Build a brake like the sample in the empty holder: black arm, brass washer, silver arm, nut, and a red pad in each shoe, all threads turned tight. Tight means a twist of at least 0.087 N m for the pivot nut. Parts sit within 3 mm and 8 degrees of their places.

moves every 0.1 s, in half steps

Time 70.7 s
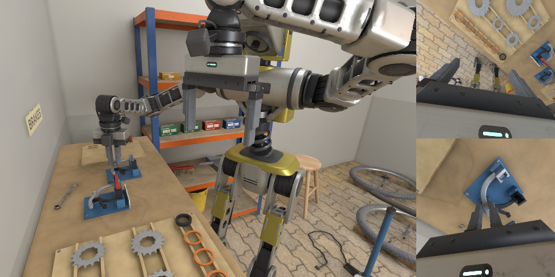C520 R419595432500600500600500497016e439555499 L506532340500600500419500558110e576492343

R500500500500442500500
R500500500500414500500
R500500500500394500500
R500500500500386500500
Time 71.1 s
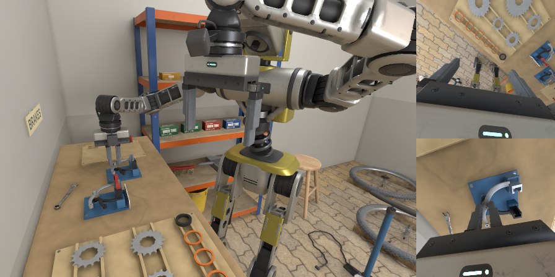C520 R419595432499600500585500553016e437552501 L506532340500600500419500558110e576492343

R500500500500384498500
R500500500500384500500
R500500500500384500500
R500500500500384500500
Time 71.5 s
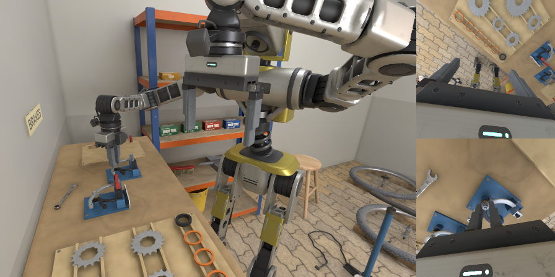C520 R420595432500600500515500599016e436548501 L506532340500600500419500558110e576492343

R500500500500384500500
R500500500500384500500
R500498500500384500500
R500500500500384500500
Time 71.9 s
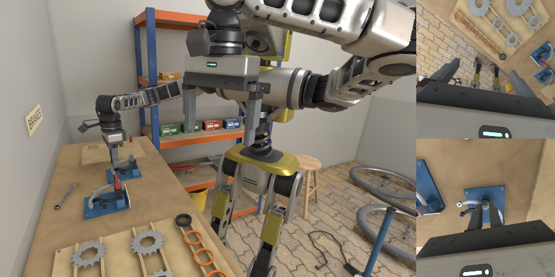C520 R419595432500600500435500576016e435545502 L506532340500600500419500558110e576492343

R500500500500384500500
R500500500500384500500
R500500500500384500500
R500500500500384500500
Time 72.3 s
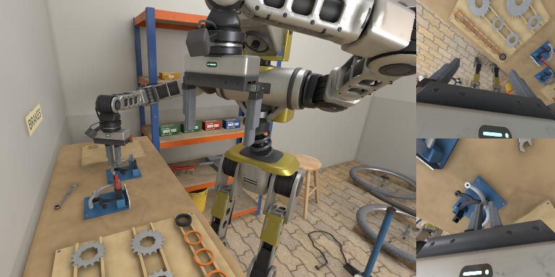C520 R420595432500600500400500501016e434543502 L506532340500600500419500558110e576492343

R500500500500384500500
R500500500500384500500
R500500500500384500500
R500500500500384500500
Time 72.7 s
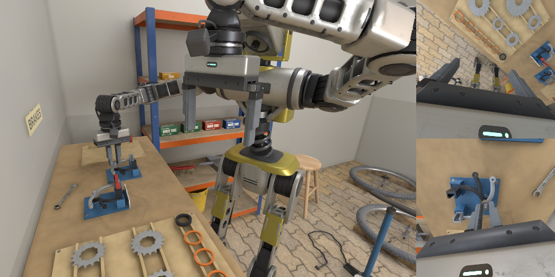C520 R420595432500600500434500425016e434541503 L506532340500600500419500558110e576492343

R500500500500384500500
R500500500500382500500
R500500500500386500500
R500500500500404502500
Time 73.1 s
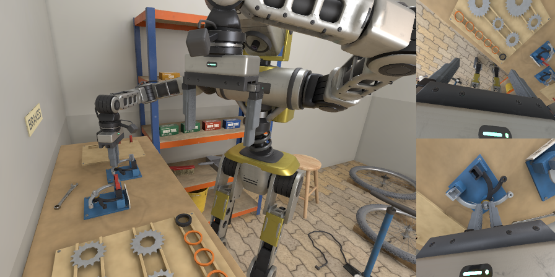C520 R420595432500600500513500401016e434540502 L506532340500600500419500558110e576492343

R500500500500426500484
R500500500500456500500
hold
hold
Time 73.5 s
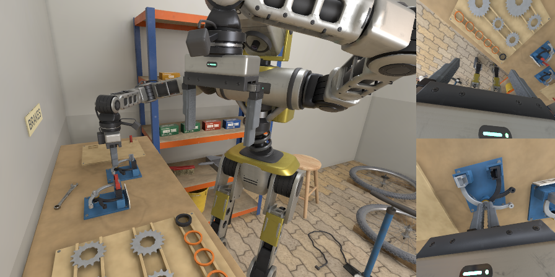C520 R420595432500600500547500412009e433540502 L506532340500600500419500558110e576492343

R500500500500506500500
R500500500500530500500
R500500500500558500500
R500500500500586500500
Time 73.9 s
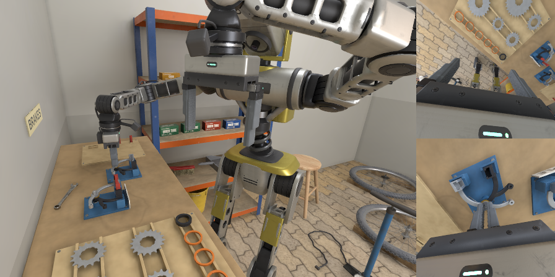C520 R420595432500600500527500404009e434540502 L506532340500600500419500558110e576492343

R500500500500604500500
R500500500500614500500
R500500500500616500500
R500500502500616500500
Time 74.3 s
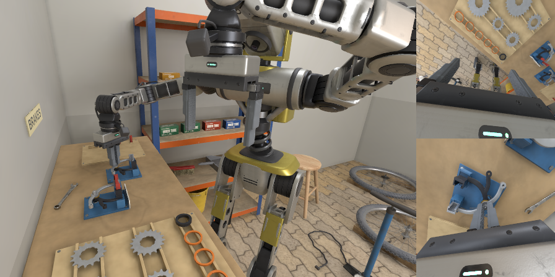C520 R420595432500600500449500414009e434541502 L506532340500600500419500558110e576492343

R500500502500616500500
R500500502500616500500
R500500502500616500500
R500500502502616500500e500502498
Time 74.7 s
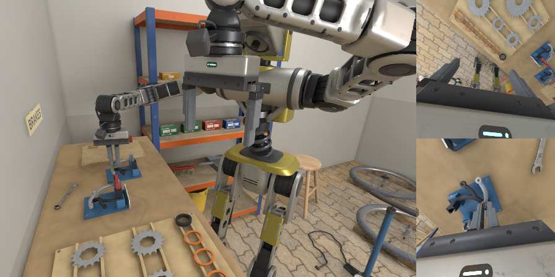C520 R420595432500600500402500482009e434543502 L506532340500600500419500558110e576492343

R500500502500616498500
R500500502500616498500
R500500502500616500500
R500500502502618500500
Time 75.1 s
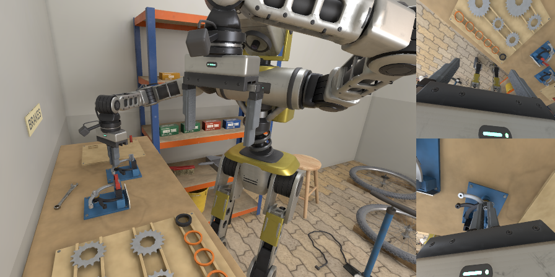C520 R419595432500600500422500563009e435544502 L506532340500600500419500558110e576492343

R502500502500618498500
R502500502500616500500
R502500500500616500500
R502500500500616498500
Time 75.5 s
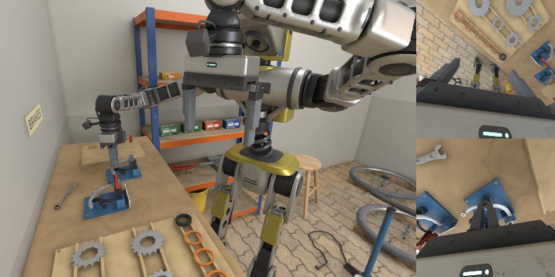C520 R419595432499600500497500600009e436546502 L506532340500600500419500558110e576492343

R502500500500616498500
R502500500500616500500
R502500500500616500500
R502500500500616498500
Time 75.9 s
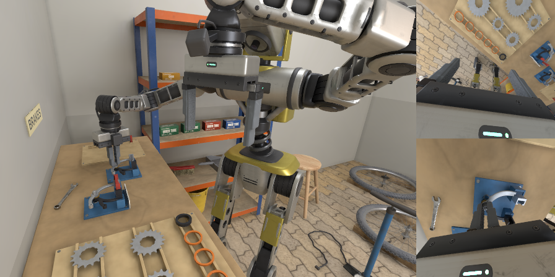C520 R419595432500600500574500567009e437550501 L506532340500600500419500558110e576492343

R502500500500612500500
R500500500500596500500
R500500500500576500500
R500500500500544500500
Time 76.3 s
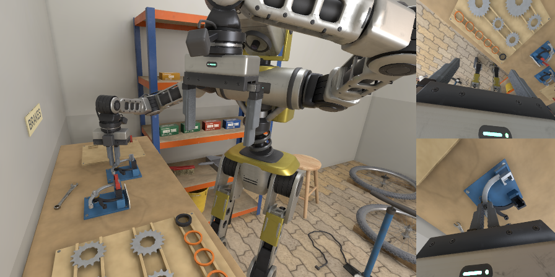C520 R419595432500600500600500503009e438554500 L506532340500600500419500558110e576492343

hold
hold
hold
R500500500500500500510
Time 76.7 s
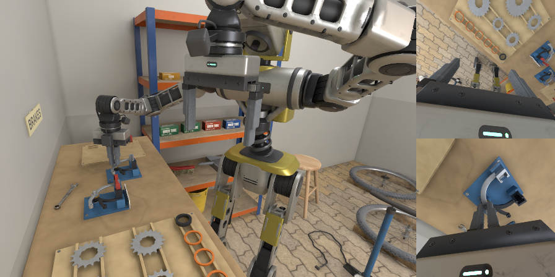C520 R419595432500600500600500496009e439554500 L506532340500600500419500558110e576492343

R500500500500500500507
hold
hold
R500500500500484500500
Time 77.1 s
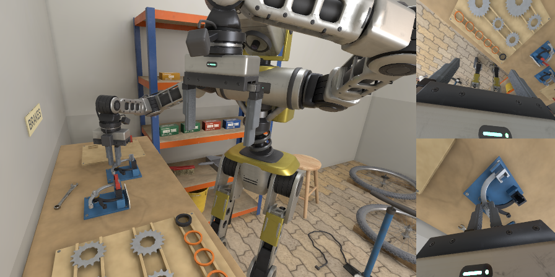C520 R419595432500600500600500497016e439554500 L506532340500600500419500558110e576492343

R500500500500456500500
R500500500500428500500
R500500500500404500500
R500500500500390500500
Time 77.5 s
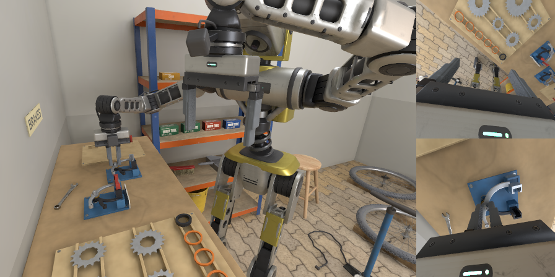C520 R420595432500600500585500553016e437552501 L506532340500600500419500558110e576492343

R500498498500384500500
R500498500500384500500
R500500500500384498500
R500500500500384500500
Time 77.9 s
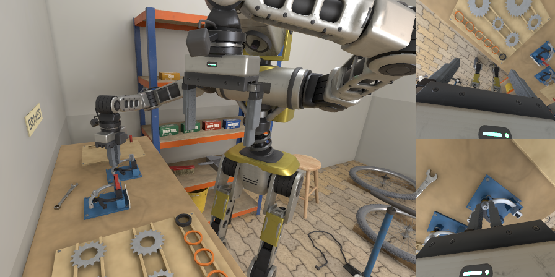C520 R420595432500600501516499599016e436548501 L506532340500600500419500558110e576492343

R500500500500384500500
R500500500500384500500
R500500500500384500500
R500500500500384500500
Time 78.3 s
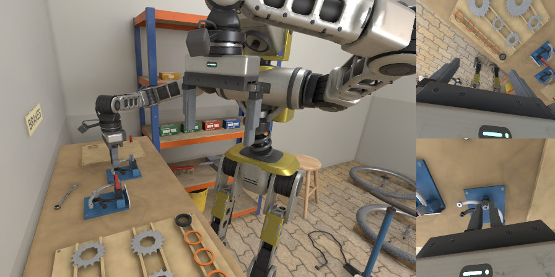C520 R420595432500600500436500576016e435545502 L506532340500600500419500558110e576492343

R500500500500382500500
R500500500500384500500
R500500500500384500500
R500500500500384500500
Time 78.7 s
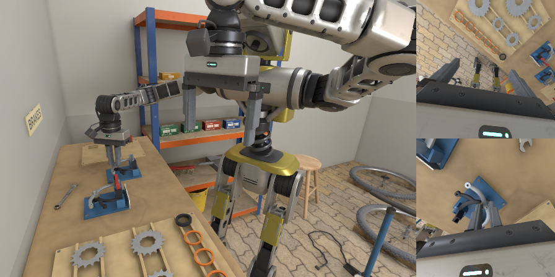C520 R420595432500600500400500501016e434543502 L506532340500600500419500558110e576492343

R500500500500384500500
R500500500500384500500
R500500500500384500500
R500500500500384500500
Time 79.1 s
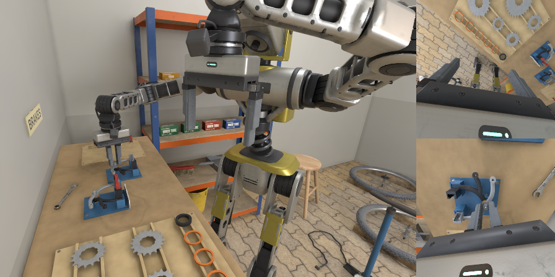C520 R420595432500600500434500425016e434541502 L506532340500600500419500558110e576492343

R498500500500384500500
R500500500500384500500
R500500500500384500500
R500500500500394500500
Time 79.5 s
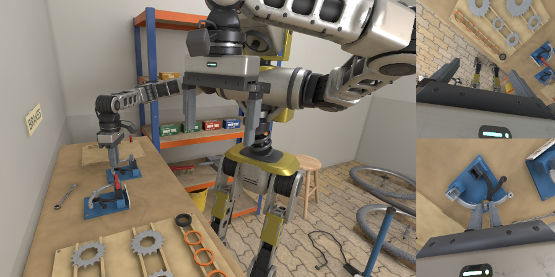C520 R420595432500600500513500401016e434540502 L506532340500600500419500558110e576492343

R500500500500412500500
R500500500500440500484
R500500500500472500500
hold
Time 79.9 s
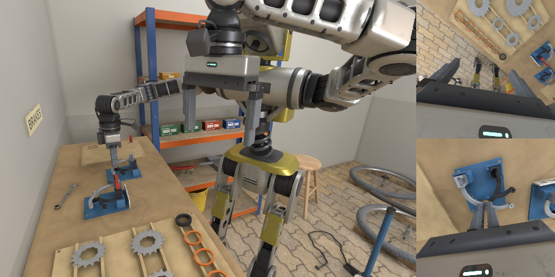C520 R420595432500600501547500412009e433540502 L506532340500600500419500558110e576492343

hold
R500500500500516500500
R500500500500542500500
R500500500500572500500
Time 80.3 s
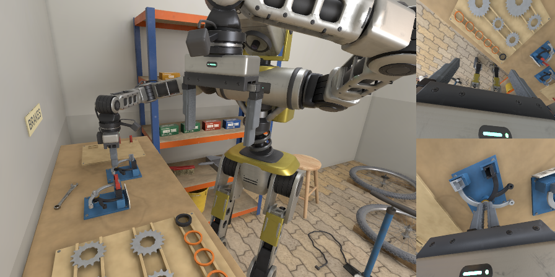C520 R420595432500600500528500404009e433540502 L506532340500600500419500558110e576492343

R500500500500596500500
R500500500500608500500
R500500500500612500500
R500500500500614500500
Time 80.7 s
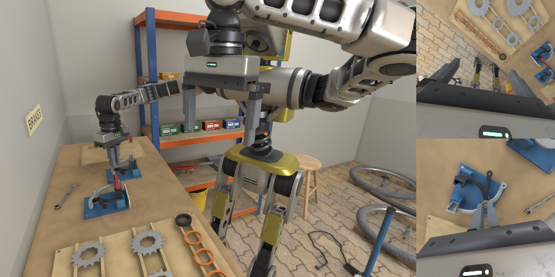C520 R420595432500600500451500413009e434541502 L506532340500600500419500558110e576492343

R500500500500614500500
R500500500500614500500
R500500500500614500500
R500500500500614500500
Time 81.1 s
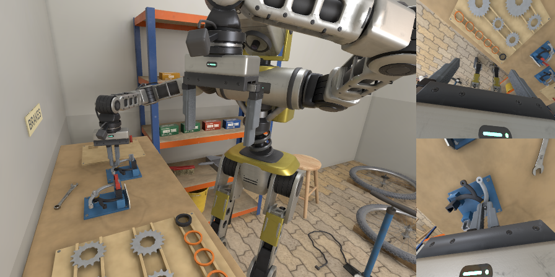C520 R420595432500600500402500479009e434542502 L506532340500600500419500558110e576492343

R500500502500614500500
R500500500500614500500
R500500500500614500500e500502500
R500500500500614498500
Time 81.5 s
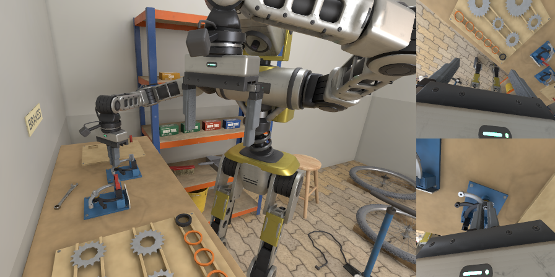C520 R419595432500600500419500559009e435544502 L506532340500600500419500558110e576492343

R500500500500614498500
R500500500500614500500
R500500500500614500500
R500500500500614500500
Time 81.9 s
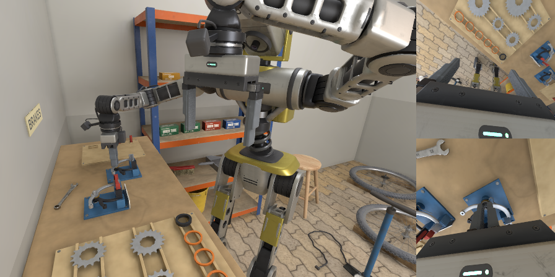C520 R419595432500600500490500600009e435546502 L506532340500600500419500558110e576492343

R500500500500614500500
R500500500500612500500
R500500500500612500500
R500500500500614500500
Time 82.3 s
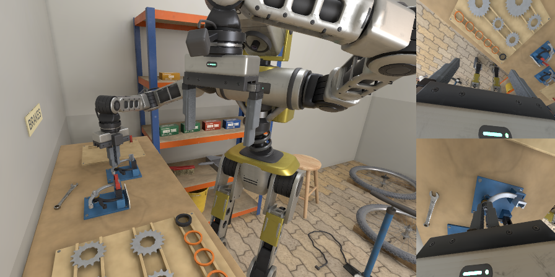C520 R419595432500600500567500575009e436549501 L506532340500600500419500558110e576492343

R500500500500616500500
R500500500500606500500
R500500500500588500500
R500500500500562500500
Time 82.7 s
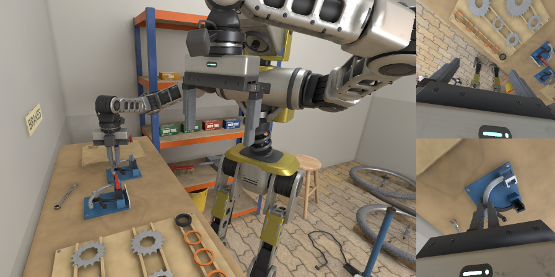C520 R419595432500600500599500515010e438552500 L506532340500600500419500558110e576492343

R500500500500530500500
hold
hold
R500500500500502500510
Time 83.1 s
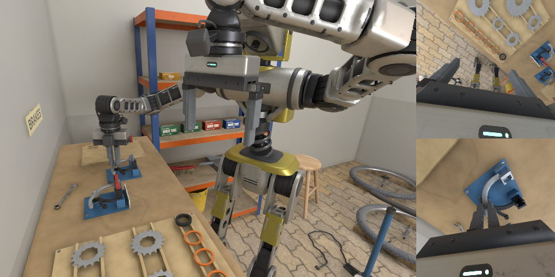C520 R419595432500600500600500507010e438553500 L506532340500600500419500558110e576492343

R500500500500502500506
hold
hold
R500496500
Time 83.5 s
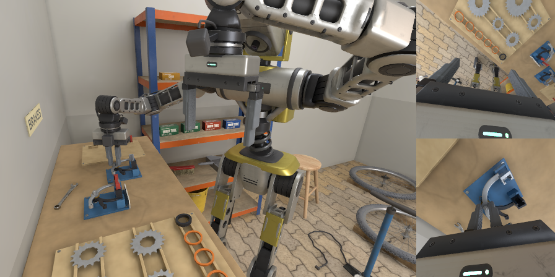C520 R419595432500600500600500507016e438553500 L506532340500600500419500558110e576492343

R500482500
R499464504500496500500
R497452522500482500500
R494452544500470500510
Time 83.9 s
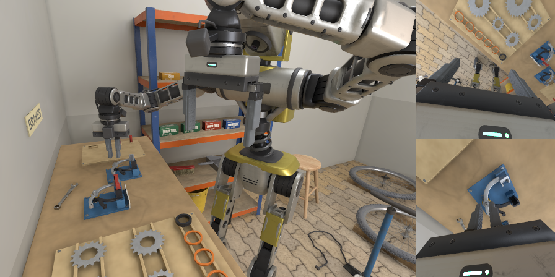C520 R419587435500600500599500515016e437550502 L506532340500600500419500558110e576492343

R494468548500466500500
R495484542500468500500e502436549
R493494539500472500500e504422549
R495494538500472500500e509438541
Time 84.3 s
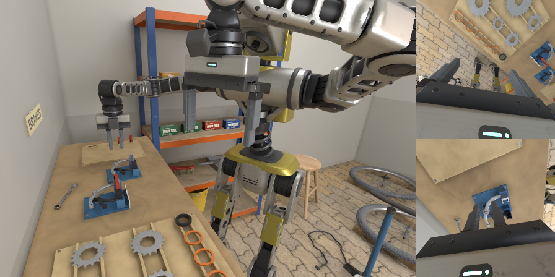C520 R418584444500600500593500537026e437536512 L506532340500600500419500558110e576492343

R495494536500472500500e516488530
R495496542500468500500
R492498563500454500500
R487500583502440500500
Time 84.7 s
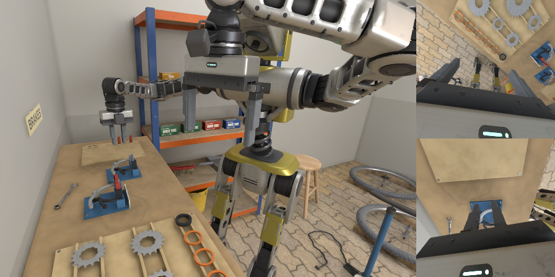C520 R416583455500600499578501563026e443541519 L506532340500600500419500558110e576492343

R485502599502430500500e559546544
R483502611502422500500e563514557
R482500619502416500500e563506555
R482500619502414500500e563510545
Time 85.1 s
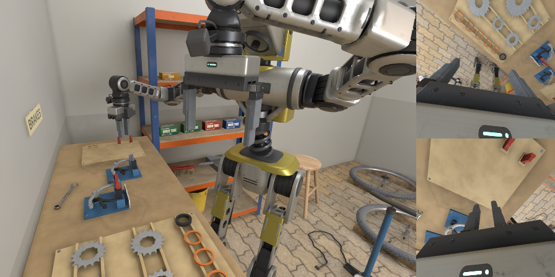C520 R413583479500600500530500595026e457547530 L506532340500600500419500558110e576492343

R483504617500414500500e558510536
R483508617500414500500e556504534
R484516605502422502500
R487526587502434502500e536506515
